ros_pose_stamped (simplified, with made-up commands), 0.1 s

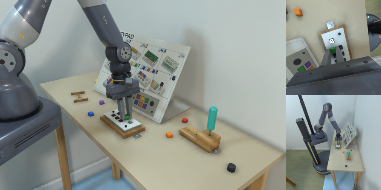R 309 -254 844, -8 -15 -99, -90 43 0, 18. Camera -389 -670 1308, 81 40 -43, 45 -89 1
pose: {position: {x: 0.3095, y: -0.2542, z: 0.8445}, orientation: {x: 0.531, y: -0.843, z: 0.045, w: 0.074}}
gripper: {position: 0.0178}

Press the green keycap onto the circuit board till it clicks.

pose: {position: {x: 0.3094, y: -0.2544, z: 0.8367}, orientation: {x: 0.531, y: -0.843, z: 0.045, w: 0.073}}
gripper: {position: 0.0086}
